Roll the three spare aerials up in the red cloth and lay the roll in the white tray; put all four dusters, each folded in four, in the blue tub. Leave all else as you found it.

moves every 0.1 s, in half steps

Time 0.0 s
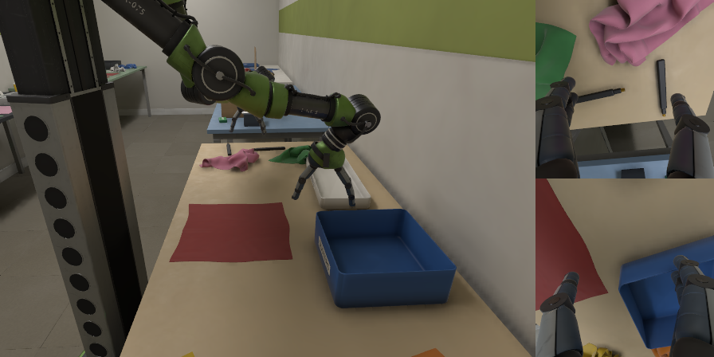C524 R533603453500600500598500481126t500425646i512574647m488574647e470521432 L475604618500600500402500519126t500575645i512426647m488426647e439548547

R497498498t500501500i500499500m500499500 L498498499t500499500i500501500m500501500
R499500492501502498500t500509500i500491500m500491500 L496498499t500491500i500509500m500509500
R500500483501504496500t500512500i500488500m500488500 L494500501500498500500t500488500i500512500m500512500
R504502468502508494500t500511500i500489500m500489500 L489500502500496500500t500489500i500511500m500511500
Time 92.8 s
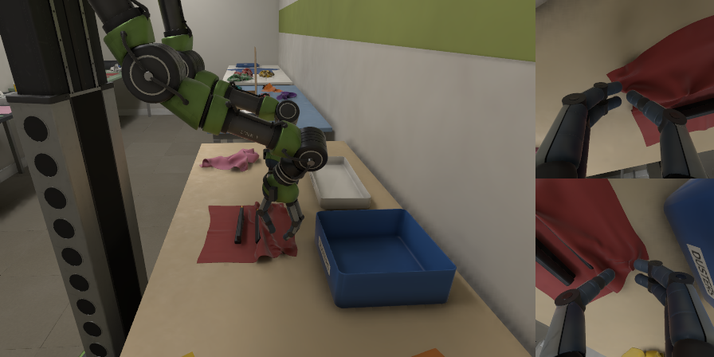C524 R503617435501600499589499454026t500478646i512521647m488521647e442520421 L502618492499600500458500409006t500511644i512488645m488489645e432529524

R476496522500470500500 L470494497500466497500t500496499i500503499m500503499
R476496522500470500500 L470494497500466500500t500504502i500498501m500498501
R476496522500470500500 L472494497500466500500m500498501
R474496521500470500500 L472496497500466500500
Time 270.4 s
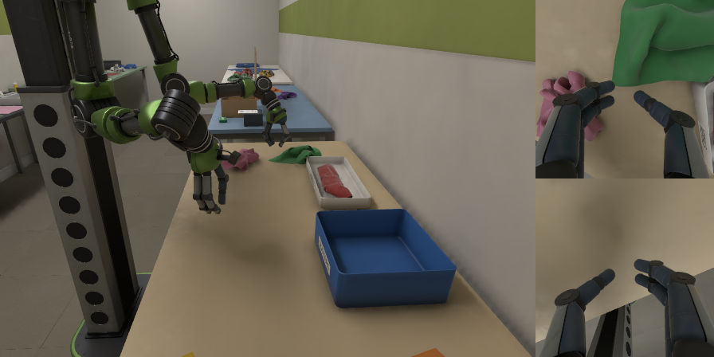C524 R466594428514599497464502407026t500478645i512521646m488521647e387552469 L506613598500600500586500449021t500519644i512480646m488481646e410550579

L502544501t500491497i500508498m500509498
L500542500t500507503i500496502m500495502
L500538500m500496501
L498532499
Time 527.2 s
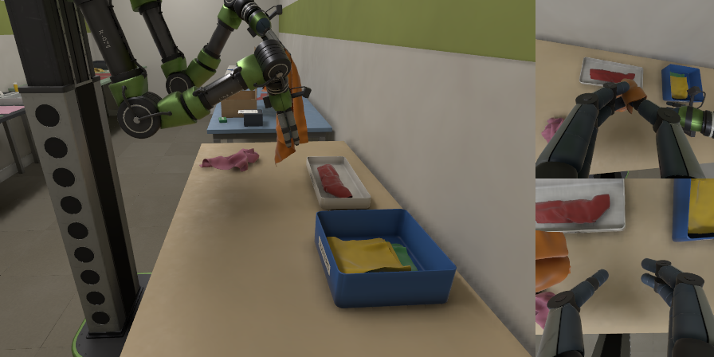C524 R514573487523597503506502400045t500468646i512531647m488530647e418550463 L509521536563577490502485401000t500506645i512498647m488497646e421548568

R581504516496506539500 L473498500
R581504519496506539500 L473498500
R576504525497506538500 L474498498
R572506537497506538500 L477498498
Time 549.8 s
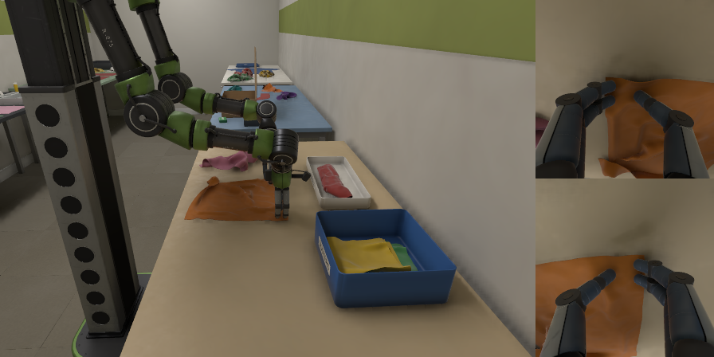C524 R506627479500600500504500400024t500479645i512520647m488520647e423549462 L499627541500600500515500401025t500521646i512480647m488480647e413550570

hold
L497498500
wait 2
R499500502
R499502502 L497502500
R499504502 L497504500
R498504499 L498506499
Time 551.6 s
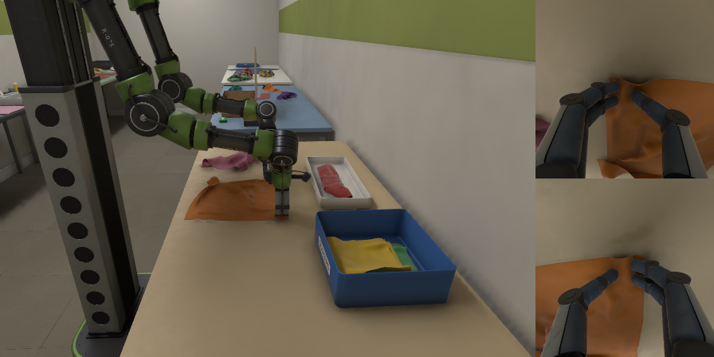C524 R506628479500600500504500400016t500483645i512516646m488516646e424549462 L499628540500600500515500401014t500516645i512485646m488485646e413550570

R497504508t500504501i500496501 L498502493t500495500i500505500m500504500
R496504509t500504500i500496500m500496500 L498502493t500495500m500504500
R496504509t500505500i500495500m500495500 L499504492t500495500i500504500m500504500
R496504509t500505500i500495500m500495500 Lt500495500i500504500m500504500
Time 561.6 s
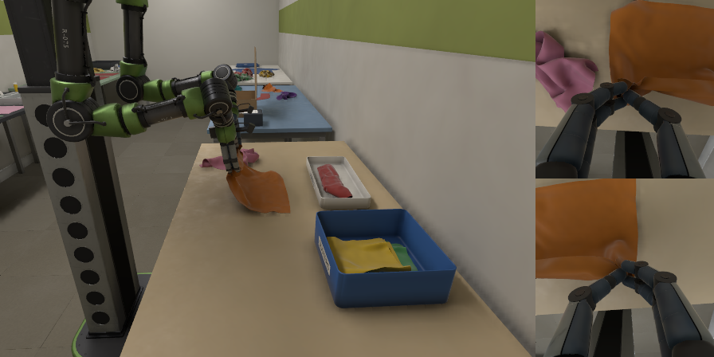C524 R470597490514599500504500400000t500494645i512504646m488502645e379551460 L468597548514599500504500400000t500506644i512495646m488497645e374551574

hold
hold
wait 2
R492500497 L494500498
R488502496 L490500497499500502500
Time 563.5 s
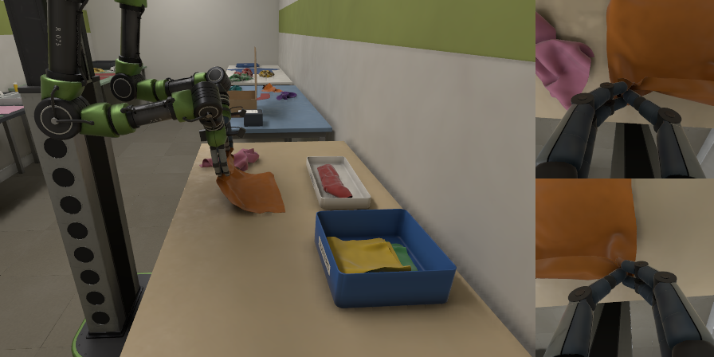C524 R463599488512599500505500400000t500494645i512504646m488502645e372550459 L461599546511599501505500400000t500506644i512495646m488497645e369550576

R518502503500500490500 L509504502500500490500
R525504504501498486500 L513504502502498487500
R529506504502498484500 L518506503502498484500
R535510504502498481500 L522508504502498481500
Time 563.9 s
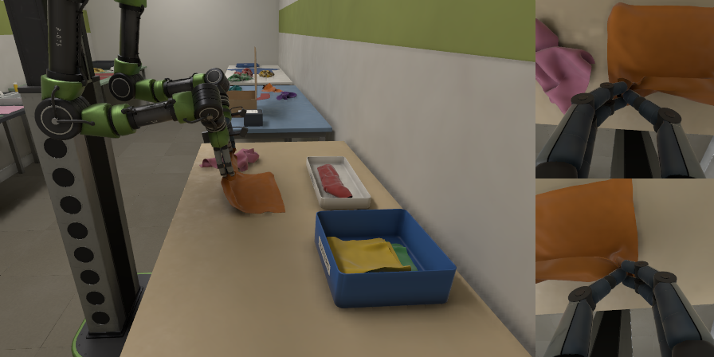C524 R467600489518598501505500400000t500494645i512504646m488502645e373550459 L463600547518598501505500400000t500506644i512495646m488497645e367549576

R539514504502498481500 L528512506500498480500
R544520505502498481500 L535520506500498480500
R548526506502496481500 L541528506502496481500
R549530505500496483500 L546532505502496481500
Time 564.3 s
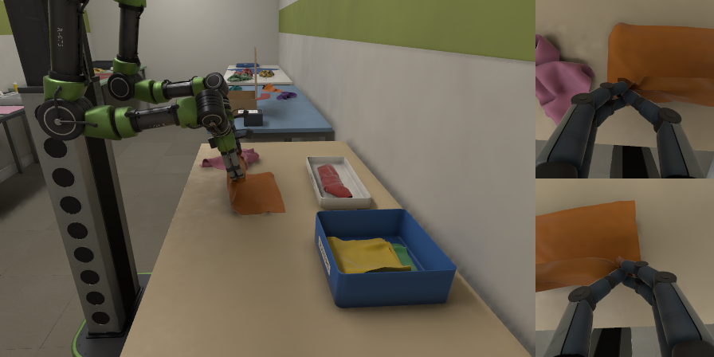C524 R474603489528596502507500400000t500494645i512504646m488502645e374550460 L469603547528596502506500400000t500506644i512495646m488497646e367549576

R551532506500496483500 L549534505502496484500
R551532506500498483500 L549534505502498484500
R549534505502498484500 L549534505502498484500
R549532505501498486500 L548534506501498486500
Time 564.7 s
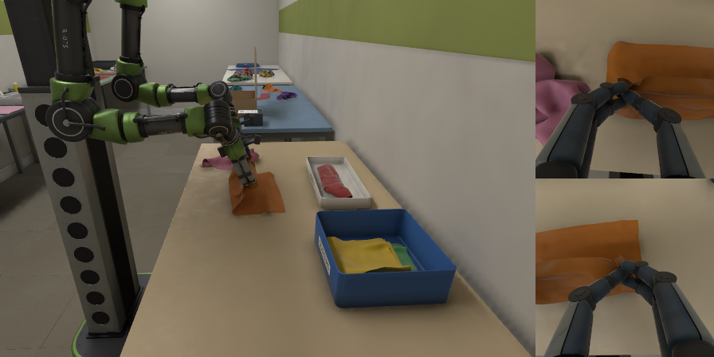C524 R483608490537593503508500400000t500494645i512504646m488502645e379551460 L477608548537593504508500400000t500506644i512495646m488497646e370550576

R549532505501498486500 L549532505501496486500
R551530506501498488500 L551530506500496487500
R554530505500498490500 L551530506
R554530505500498493500 L552528507500498493500
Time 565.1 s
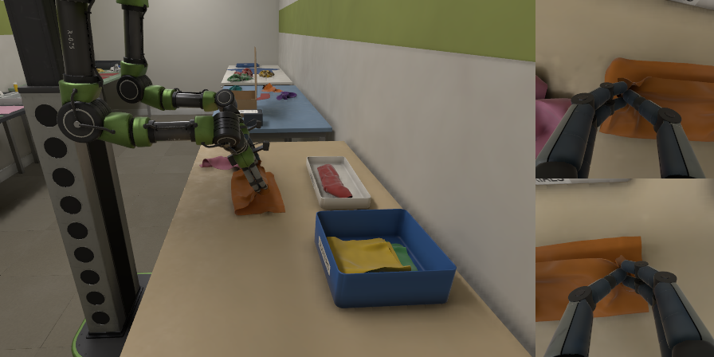C524 R492614491543590504510500400000t500494645i512504646m488502645e385552461 L486614549543590504510500401000t500506644i512495646m488497646e375551575

R554530505500498493500 L551528506
R551530506 L551530506501498496500
R548530503500498497500 L546530505
R535528504500498503500 L535528504500500503500
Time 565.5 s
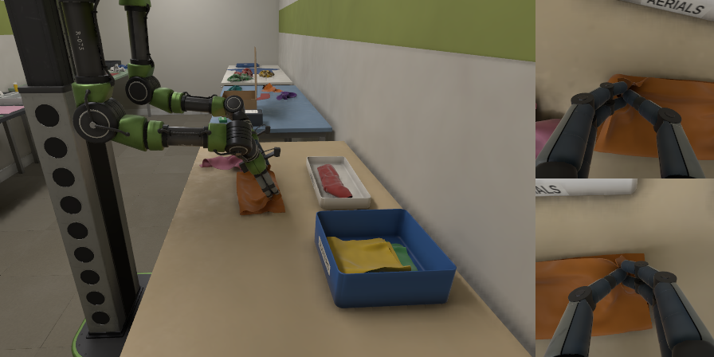C524 R501619492545589505511500401000t500494645i512504646m488502645e393553462 L495619550545589505511500401000t500506644i512495646m488497646e383552573

R520524503498498509500 L519524502498500509500
R509520502499500512500 L509520502499500512500
R502518501499500512500 L500518500499500512500
R500512500498500509500 L500514500498500509500
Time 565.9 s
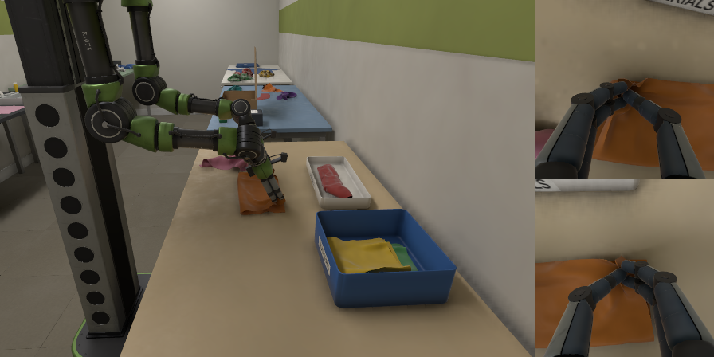C524 R504623493541591505511500401000t500494645i512504646m488502645e399553463 L498623550540591505511500401000t500506644i512495646m488497646e389553573

R498510499500500507500 L497510500
L497506500499500504500
hold
R497500500
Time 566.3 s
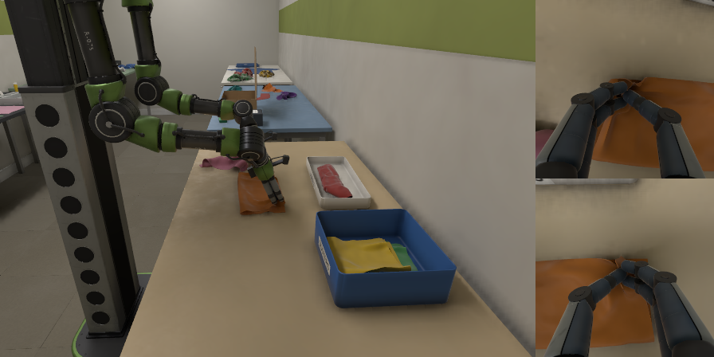C524 R504624492538593504511500401000t500494645i512504646m488502645e401553463 L497624550537593504511500401000t500506644i512495646m488497646e391553573

hold
L500498500
hold
hold
R500500497t500525484m500482490 L499498502m500518490
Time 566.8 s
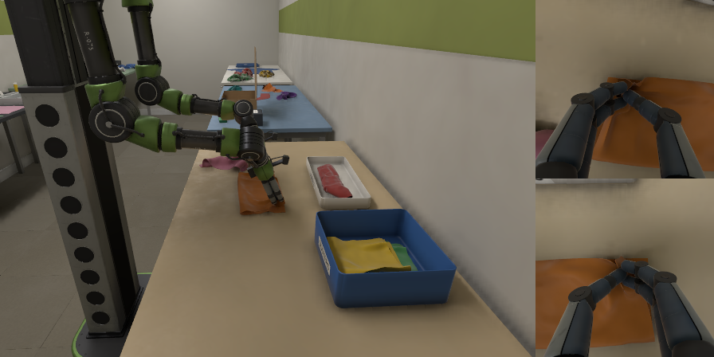C524 R504624493538593504511500401000t500494645i512504646m488502645e401553463 L497624550537593504511500401000t500506644i512495646m488497646e391553573

R499498494t500516490i500488493m500491494 L496498505t500484490i500513493m500510494
R500498493t500497498i500505498m500507499 L497498508t500503498i500496498m500493499
R499498492t500484501i500515500m500519501 L497500508t500516501i500484500m500481501
Rt500481502i500520501m500519502 L498500506t500519502i500481501
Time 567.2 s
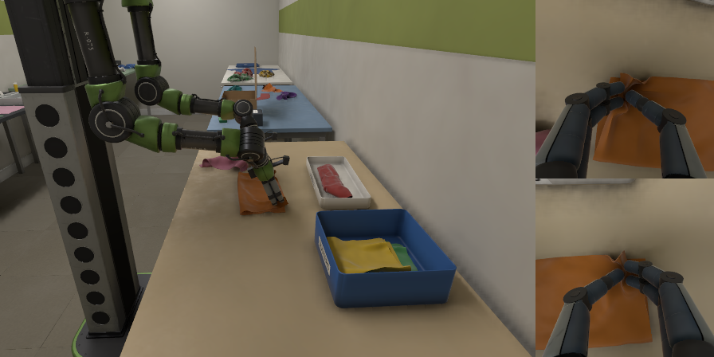C524 R504624491538593504511500401009t500486644i512511645m488512645e401553463 L497624552537593504511500401010t500514644i512488645m488488646e391553573

R499500492m500517502 L498500506m500483502
Rt500493501i500509501m500508501 L497498508t500507501i500493501m500492501
R500498493i500502500m500503500 L497498508m500497500
R499498494 L498498506
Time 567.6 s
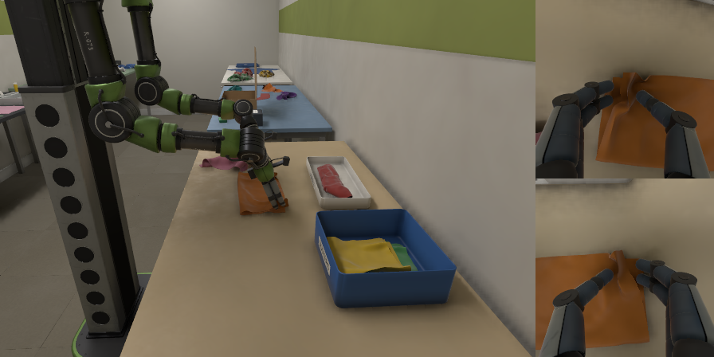C524 R504624490538593504511500401031t500475646i512523647m488523647e401553463 L497624553537593504511500401031t500525646i512477647m488477647e390553573

Rt500501500 Lt500499500
hold
hold
R498490499499500504500 L497490500500500503500
R496480499498500506500 L494480501499500504500
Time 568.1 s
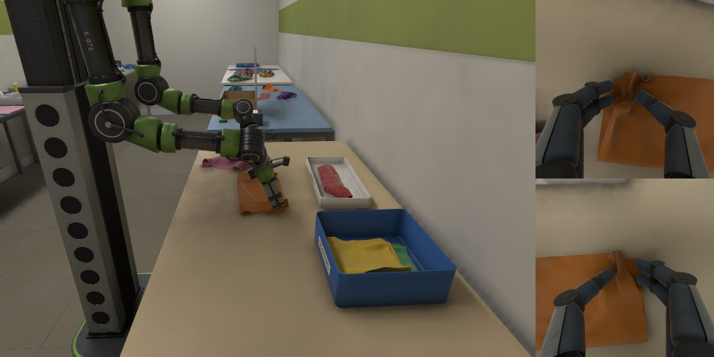C524 R504624490537593504511500401030t500476646i512523647m488523646e401553463 L497624553537593504511500401030t500524646i512477647m488477647e390553573

R492464497498500509500 L492464504498502509500
R488454499498500513500 L490452507498502513500
R483448510498500519500 L488440516500504517500
R478450529498502523500 L486434529500504520500
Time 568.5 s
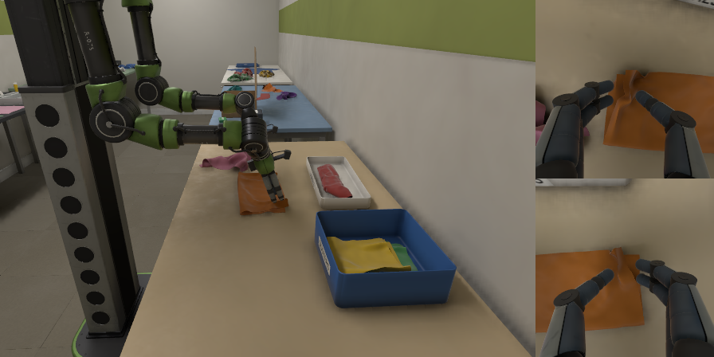C524 R502618490531595503511500401030t500476646i512523647m488523646e402552463 L496617554531595503510500400030t500524646i512477647m488477647e391553573

R470458553498502523500 L485432546499504522500
R466470572498502523500 L483432560498504523500
R462478584498502523500 L481436571497504520500
R461484588499502524500 L481442578498506519500
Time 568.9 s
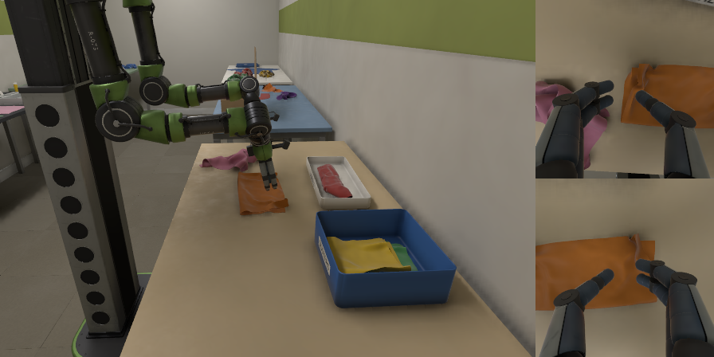C524 R497612500518598501510500401030t500476646i512523647m488523646e404552464 L493607562519598501507499400030t500524646i512477647m488477647e395553573

R463498590499502524500 L481456586499504514500
R465512586499502522500 L483470590500504513500
R470522580498502519500 L485482586
R474528568499502514500 L487488580501502508500
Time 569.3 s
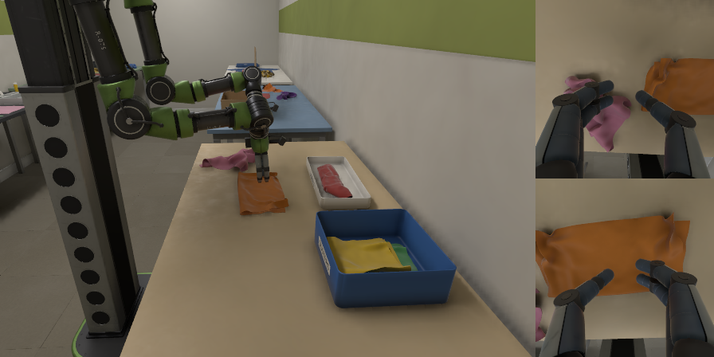C524 R491613514505600500509500400030t500476646i512523647m488523646e409552467 L490601577512599500505499400030t500524646i512477647m488477647e399552574

R481534548500502510500 L488492569
R488538529501502506500 L489492557
R493536512 L490494543500500503500
R496530505 L492494531
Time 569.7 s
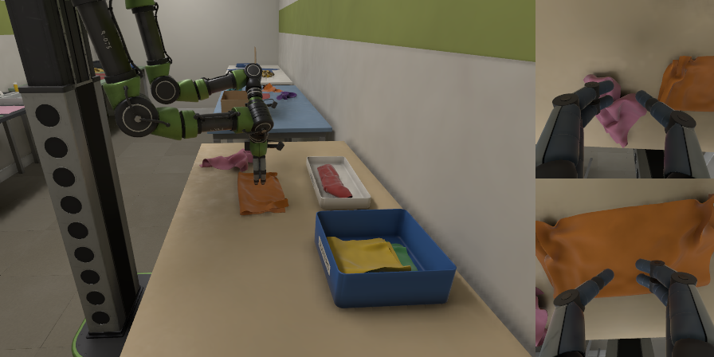C524 R489619521501600500508500400030t500476646i512523647m488523646e412551469 L489600587510600500505499400030t500524646i512477647m488477647e401552576

R497518500 L494496518
R498508499500500500500 L498498509502500501500
hold
hold
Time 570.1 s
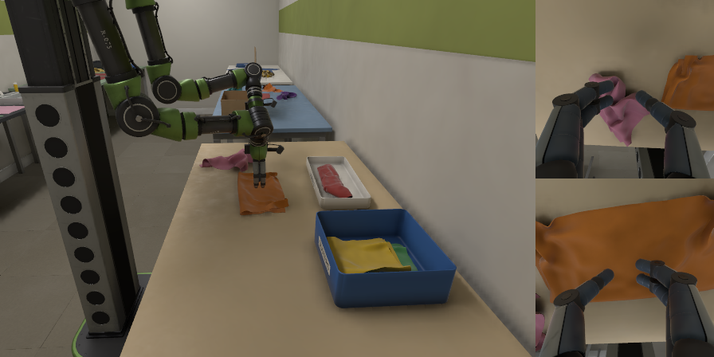C524 R489622521500600500508500400030t500476646i512523647m488523646e412551469 L488599590509600500505500400030t500524646i512477647m488477647e402552577

L498498499
hold
hold
R498510499
R500522497
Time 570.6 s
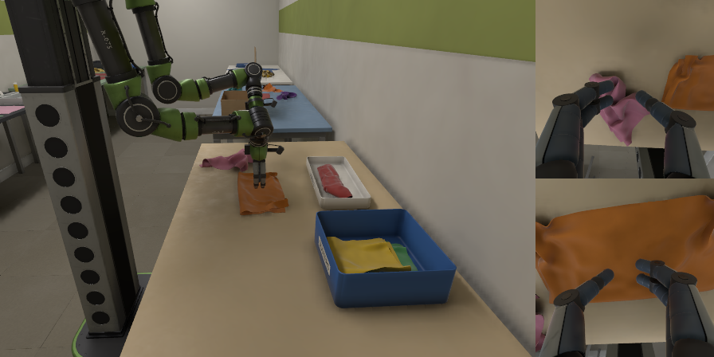C524 R489623521500600500508500400030t500476646i512523647m488523646e412551469 L488599590509600500505500400030t500524646i512477647m488477647e402552577

R501528498
R501528498
R501518498
hold
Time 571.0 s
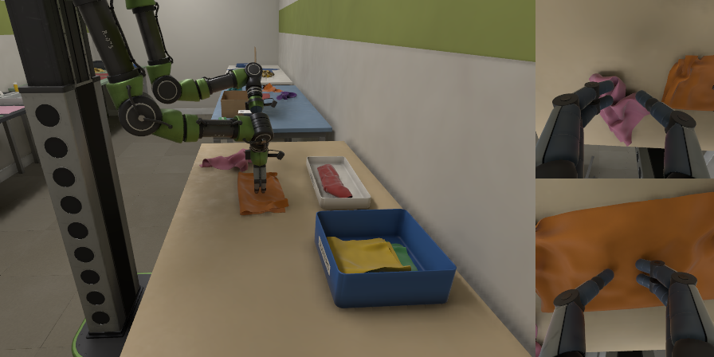C524 R489627521500600500508500400030t500476646i512523647m488523646e413551470 L488599590509600500505500400030t500524646i512477647m488477647e402552577

R498502499
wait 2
R498500499
R498504499
R498506499
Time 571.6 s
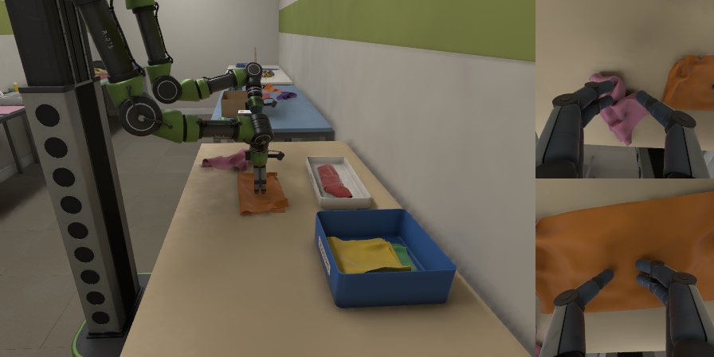C524 R489627521500600500508500400030t500476646i512523647m488523646e413551470 L488599590509600500505500400030t500524646i512477647m488477647e402552577

R498506499
R498506499
R498508499
Rt500499500
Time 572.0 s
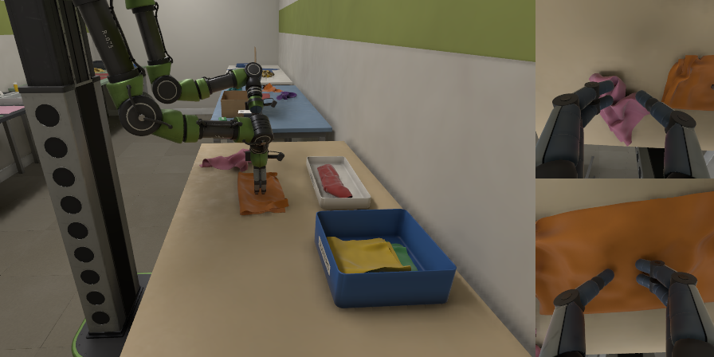C524 R489628521500600500508500400029t500477645i512523646m488523646e414551470 L488599590509600500505500400030t500524646i512477647m488477647e402552577

hold
hold
R498506499t500504500i500496500m500496500
R498504499
Ri500496500
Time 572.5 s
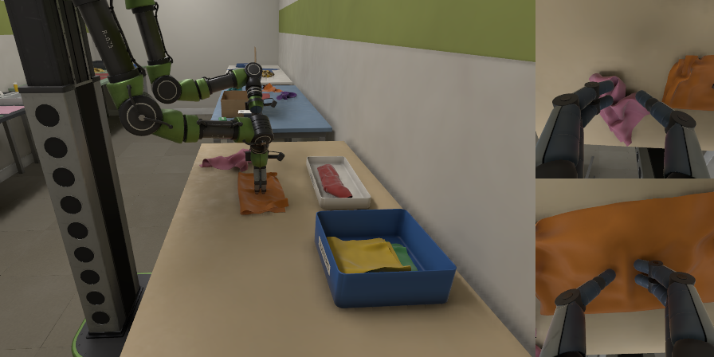C524 R490628521500600500508500400024t500479645i512520646m488520646e414551470 L488599590509600500505500400030t500524646i512477647m488477647e402552577

Rt500504500i500496500m500496500
Rt500504501i500496501
Rm500497501
Rt500504500i500496500m500497500
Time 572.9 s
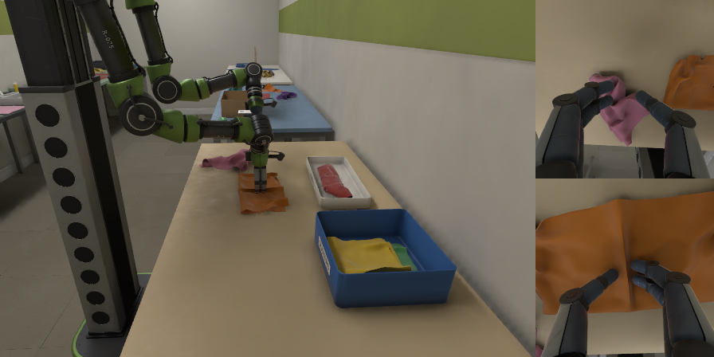C524 R490628521501600500508500400017t500483646i512516647m488517646e414551470 L488599590509600500505500400030t500524646i512477647m488477647e402552577

Rt500505500i500495500m500496501
Rt500505500i500495500m500495500
Rt500505500i500495500
R497504498t500505500i500495500m500495500
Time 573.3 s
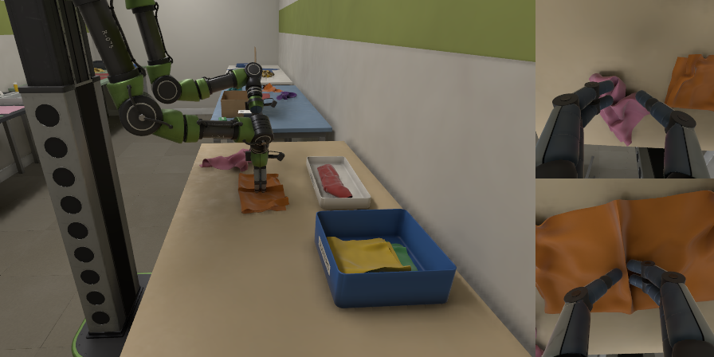C524 R490628521500600500508500400006t500489645i512511646m488512646e414551470 L488599590509600500505500400030t500524646i512477647m488477647e402552577

Rt500505500i500495500m500496500
Rt500505500i500495500m500496500
Rt500501500i500495500m500495500
Ri500494500m500495500
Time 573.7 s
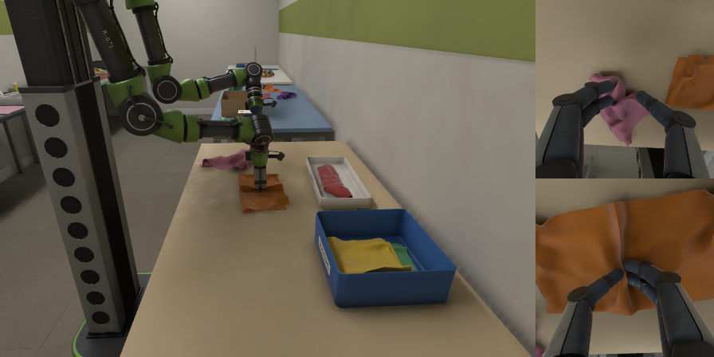C524 R490628521501600500508500400002t500490646i512508647m488510647e414551470 L488599590509600500505500400030t500524646i512477647m488477647e402552577

Rt500500499i500494499m500494499
Ri500498499m500494499
Rm500494499
R496504499
Rm500494500
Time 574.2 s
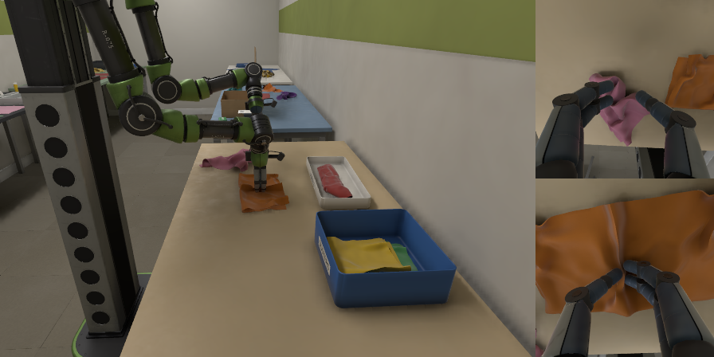C524 R490628521500600500508500400001t500488646i512507647m488506647e414551470 L488599590509600500505500400030t500524646i512477647m488477647e402552577

Rt500506497i500495498m500496498
Rt500517492i500487494m500488494
Rt500526486i500480490m500481489
Rt500528484i500479489m500479488
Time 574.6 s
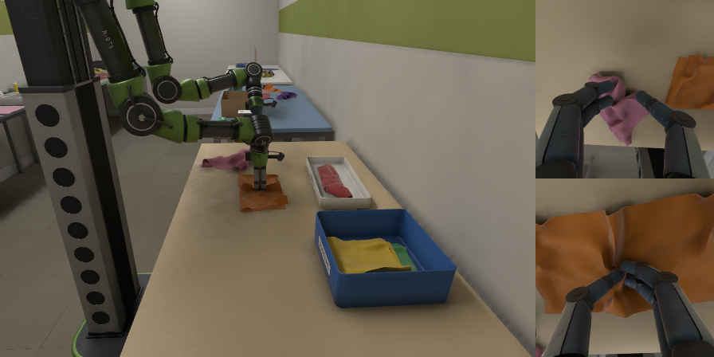C524 R490628521500600500508500400000t500491645i512503645m488504646e414551470 L488599590509600500505500400030t500524646i512477647m488477647e402552577

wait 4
R498496499
R498490499
R498480499
R498468499
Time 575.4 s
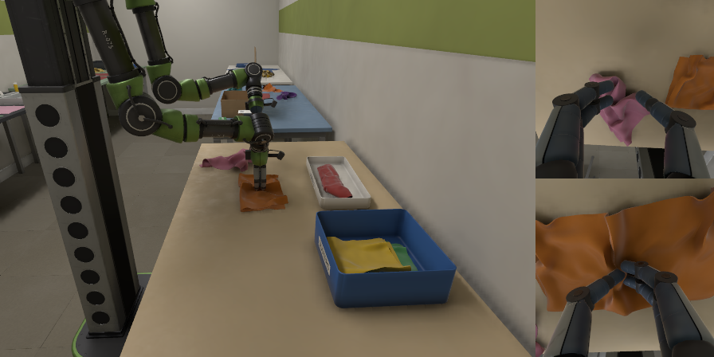C524 R490626521500600500508500400000t500492645i512503645m488504646e413551470 L488599590509600500505500400030t500524646i512477647m488477647e402552577

R497458498
R497450498
R498444499500502500500
R498438499
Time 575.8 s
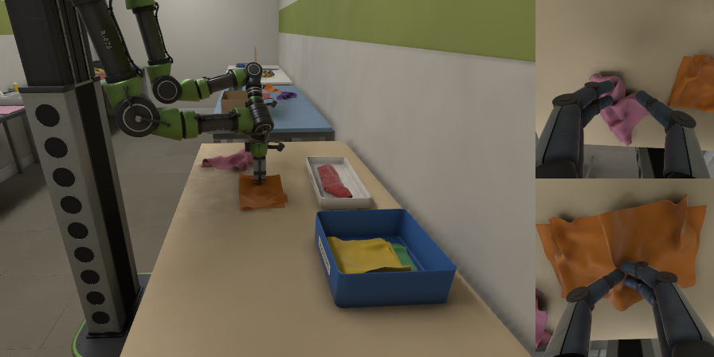C524 R489618521500600500507500400000t500492644i512503645m488504646e412551469 L488599590509600500505500400030t500524646i512477647m488477647e402552577

R498434499
R498434499
R500434497
R501434498500502500500
